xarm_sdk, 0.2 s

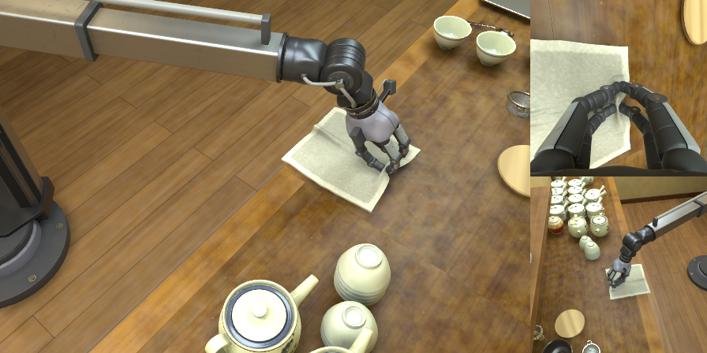R 407 1161 25, 12 47 -88, 64 64 43, 0, tips 18 -2 147, 18 7 148, -18 6 147, -18 -10 146. Camera 1017 854 791, -61 6 -79, 9 100 1
arm.set_servo_cartesian([407.0, 1161.5, 25.3, 153.9, -13.0, 141.3])
arm.set_gripper_position(0)
arm.move_thumb(18.4, -2.5, 147.0)
arm.move_index(18.4, 6.6, 148.2)
arm.move_middle(-18.4, 6.2, 147.3)
arm.move_ring(-18.4, -10.4, 146.3)

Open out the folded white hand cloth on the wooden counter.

arm.set_servo_cartesian([409.4, 1164.4, 27.4, 152.9, -12.4, 141.5])
arm.move_thumb(18.4, 26.1, 127.8)
arm.move_index(18.4, -35.3, 117.4)
arm.move_middle(-18.4, -32.7, 118.5)
arm.move_ring(-18.4, 28.8, 120.0)
